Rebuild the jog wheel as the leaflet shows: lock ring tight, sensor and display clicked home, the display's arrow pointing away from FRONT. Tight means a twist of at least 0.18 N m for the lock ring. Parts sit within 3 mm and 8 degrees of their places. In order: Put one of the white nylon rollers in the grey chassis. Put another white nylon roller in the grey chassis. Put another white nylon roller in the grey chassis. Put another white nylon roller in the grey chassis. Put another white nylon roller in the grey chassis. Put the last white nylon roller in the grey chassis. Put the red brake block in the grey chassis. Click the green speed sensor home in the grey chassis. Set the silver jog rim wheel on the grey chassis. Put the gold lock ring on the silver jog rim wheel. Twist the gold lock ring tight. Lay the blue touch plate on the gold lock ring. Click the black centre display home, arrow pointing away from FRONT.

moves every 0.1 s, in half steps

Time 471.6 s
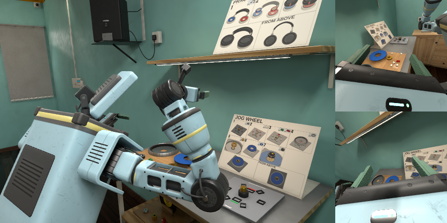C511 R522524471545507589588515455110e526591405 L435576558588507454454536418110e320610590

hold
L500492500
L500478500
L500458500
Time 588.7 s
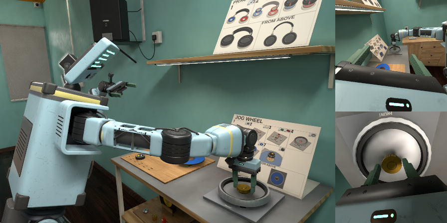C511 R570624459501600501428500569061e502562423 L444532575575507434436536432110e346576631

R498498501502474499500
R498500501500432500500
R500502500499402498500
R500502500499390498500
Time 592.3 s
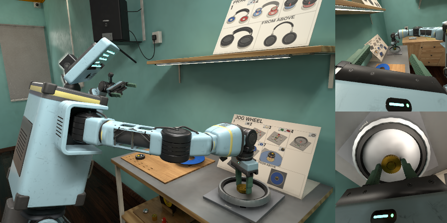C511 R569624460501600502472499596055e502561422 L444532575575507434436536432110e346576630

R500500500500500500489
hold
hold
hold
R500500500500524500493
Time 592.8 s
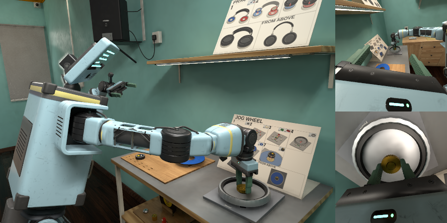C511 R569624460501600502474499596050e502561422 L444532575575507434436536432110e346576630

R500500500500568500504
R500500500500600500500
R500500500500610500500
R500500500500610500500e500494500
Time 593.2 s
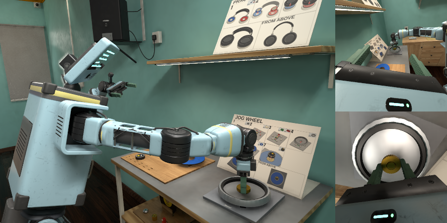C511 R569624460501600501544498590050e502561422 L444532575575507434436536432110e346576630

R500500500501610502500
R500500500501612502500
R500500500500612500500
R500500500500610500500
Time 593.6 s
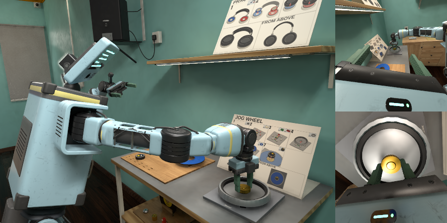C511 R569624460501600501596498529050e502561422 L444532575575507434436536432110e346576630

R500500500501612502500
R500500500501612502500
R500500500501612502500
R500500500501612502500
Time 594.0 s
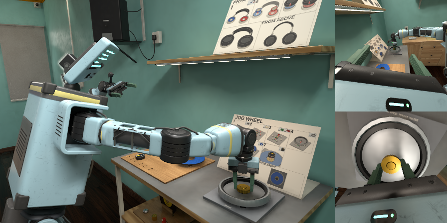C511 R569624460501600501587499450050e502561422 L444532575575507434436536432110e346576630

R500500500503612501500
R500500500503612501500e502494499
R500500500503612501500
R502500499503610501500
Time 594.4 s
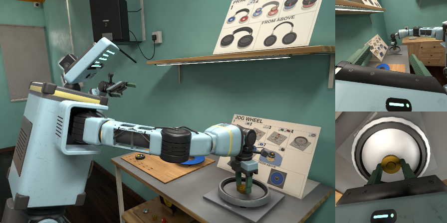C511 R569624460502600501522500403050e502561422 L444532575575507434436536432110e346576630

R502500499503610501500
R502500499503612501500
R502500499503612501500
R502500499503612501500
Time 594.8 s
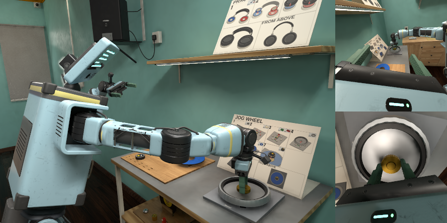C511 R569624460501600501444501417050e502561423 L444532575575507434436536432110e346576630

R502498499502612499500
R502498499502612499500
R502498499502610499500
R502498499500612500500e499494498
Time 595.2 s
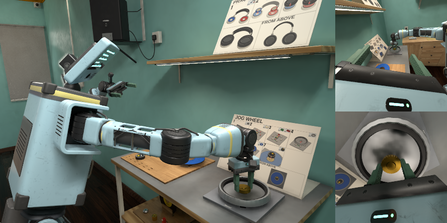C511 R569624460501600501401501485050e502562423 L444532575575507434436536432110e346576630

R502498499500612500500
R502498499500610500500
R500498500500610500500
R500498500500588500500
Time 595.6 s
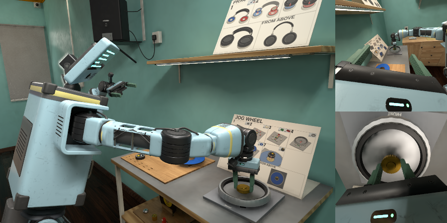C511 R569624460501600501421500561050e502562422 L444532575575507434436536432110e346576631

R500498500500544500500
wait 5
R502496499
hold
hold
R500496500502500499511
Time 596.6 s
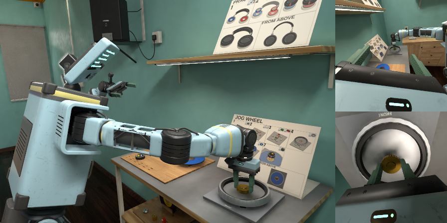C511 R569624460501600501428500569050e502562422 L444532575575507434436536432110e346576631

hold
hold
hold
R500502500498474501500
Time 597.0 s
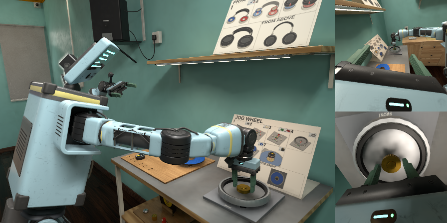C511 R569624460501600502428500569061e502562422 L444532575575507434436536432110e346576630

R500500500498432501500
R500500500500402500500
R500500500500390500500
R499500498499388498500
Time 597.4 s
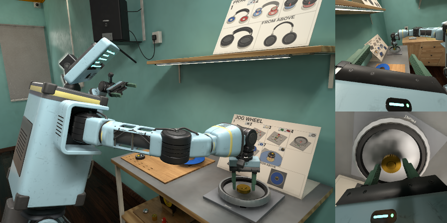C511 R569624460501600501401500513061e502562422 L444532575575507434436536432110e346576630

R500500500499388498500
R500500500499390498500
R500500500500388500500e501492502
R500500500500388500500
